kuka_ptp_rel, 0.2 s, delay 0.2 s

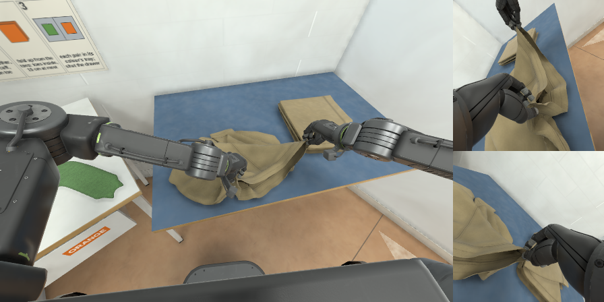R joints 113 88 -127 134 40 -44 57, 455 -295 152, 21 4 -98, 96 18 21, 0, tips 13 40 103, 18 50 105, 3 41 106, -11 39 102, -23 40 92. L joints 87 23 -108 122 43 -56 67, 390 -61 88, 0 0 -100, -64 77 0, 10, tips 13 -25 104, 18 -51 105, 3 -45 106, -10 -42 103, -23 -44 92. Torso joints 687. Base. Head -5 52. Camera 127 -9 569, 60 -6 -79, -9 -100 0

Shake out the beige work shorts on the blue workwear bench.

R: GRIP(0.4)
L: GRIP(68.5)
L: SET_thumb({thumb_x 0.0, thumb_y 3.4, thumb_z -0.6})
L: SET_index({index_x 0.0, index_y -3.5, index_z -0.7})
L: SET_middle({middle_x -0.1, middle_y -6.8, middle_z -1.5})
L: SET_ring({ring_x 0.5, ring_y -5.4, ring_z -1.0})
L: SET_little({little_x 1.0, little_y -4.4, little_z -1.5})
